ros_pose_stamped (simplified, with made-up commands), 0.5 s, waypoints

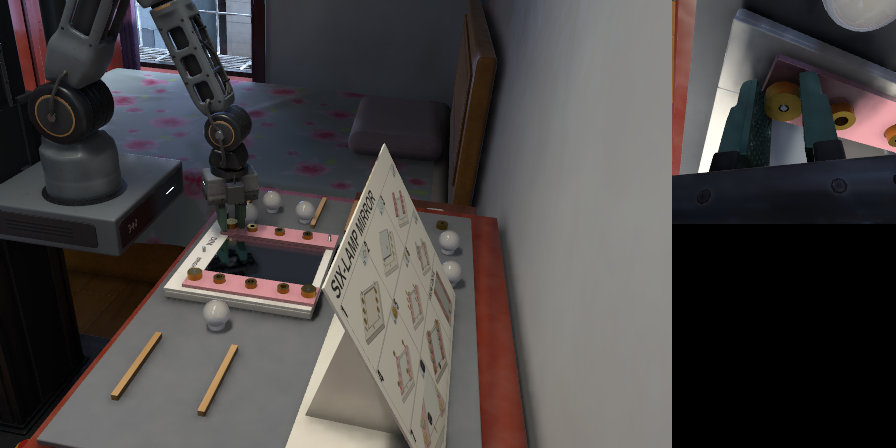R 362 1 53, 0 0 -100, 83 55 0, 23. Base. Camera 717 -966 599, -13 87 -47, 98 18 6
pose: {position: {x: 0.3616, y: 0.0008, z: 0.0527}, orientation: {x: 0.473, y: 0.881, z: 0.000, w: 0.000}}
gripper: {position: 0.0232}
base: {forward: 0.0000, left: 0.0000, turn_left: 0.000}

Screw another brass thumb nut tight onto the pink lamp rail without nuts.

pose: {position: {x: 0.3611, y: 0.0011, z: 0.0534}, orientation: {x: 0.881, y: 0.473, z: -0.005, w: 0.000}}
gripper: {position: 0.0142}
base: {forward: 0.0001, left: 0.0000, turn_left: 0.001}
